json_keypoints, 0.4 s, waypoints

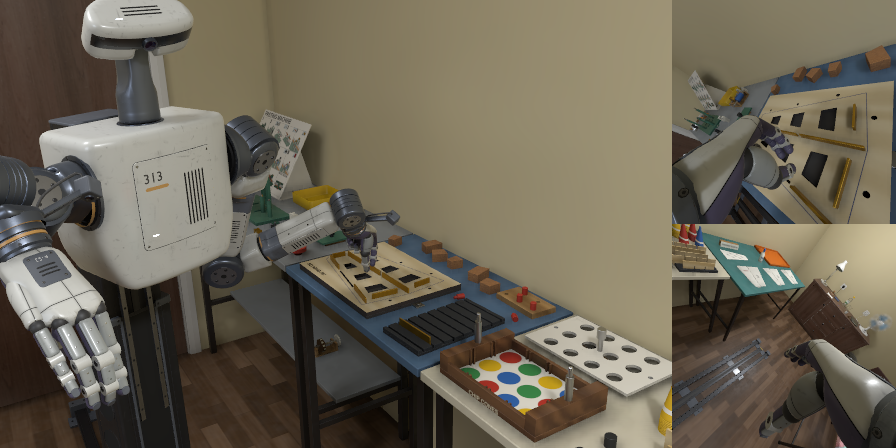R 444 -368 369, 0 0 -100, 100 0 0, 96, tips 15 -12 123, 21 106 124, 4 106 125, -13 107 122, -28 104 102. L 105 556 80, -3 7 -100, 43 -90 -8, 13, tips 15 -33 125, 24 -61 125, 6 -61 125, -10 -40 66, -21 -39 59. Base. Camera 1075 -665 751, -62 71 -34, 76 65 -5
{"right": {"points": [444.2, -368.3, 488.8, 386.3, -368.4, 368.8, 502.3, -368.3, 368.8], "thumb": [14.9, -12.0, 123.1], "index": [21.1, 105.6, 124.2], "middle": [3.9, 106.3, 125.3], "ring": [-12.6, 106.7, 121.6], "little": [-28.1, 104.4, 102.2]}, "left": {"points": [109.1, 547.2, 199.9, 112.3, 541.0, 79.0, 98.2, 570.7, 81.6], "thumb": [14.9, -32.8, 124.7], "index": [23.9, -60.7, 125.4], "middle": [6.4, -61.0, 125.0], "ring": [-9.8, -39.9, 66.0], "little": [-21.0, -39.0, 59.1]}, "base": [0.0, 0.0, 0.000]}

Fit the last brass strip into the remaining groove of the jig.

{"right": {"points": [444.5, -368.3, 488.8, 386.5, -368.3, 368.8, 502.5, -368.2, 368.8]}, "left": {"points": [230.9, 477.6, 199.4, 232.0, 469.2, 78.6, 231.4, 502.1, 80.7], "thumb": [14.9, -32.9, 124.8], "index": [23.4, -60.7, 125.5], "middle": [6.4, -61.5, 125.1], "ring": [-9.8, -39.7, 65.8], "little": [-20.7, -39.1, 59.3]}}
